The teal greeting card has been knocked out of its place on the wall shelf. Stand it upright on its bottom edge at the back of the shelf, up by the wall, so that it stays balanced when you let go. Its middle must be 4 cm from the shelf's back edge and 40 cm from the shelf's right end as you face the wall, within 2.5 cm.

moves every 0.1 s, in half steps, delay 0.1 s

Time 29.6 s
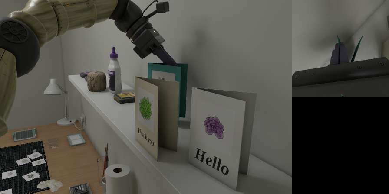C516 R524527415567572483476500403001e448509360

R510512490500510500500
R503510495
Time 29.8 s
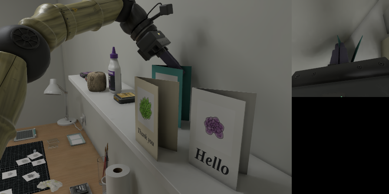C516 R526528413566572479470500405001e449510361

hold
R500506500498500500500
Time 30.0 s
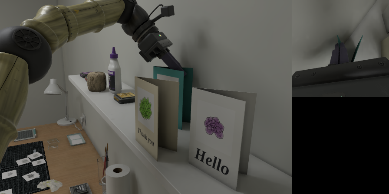C516 R526529413566572479469501405001e449510361

hold
hold
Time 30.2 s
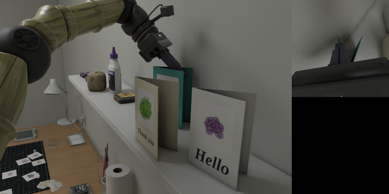C516 R526529413566572479469500405001e449510361

R500506500500500500514
hold
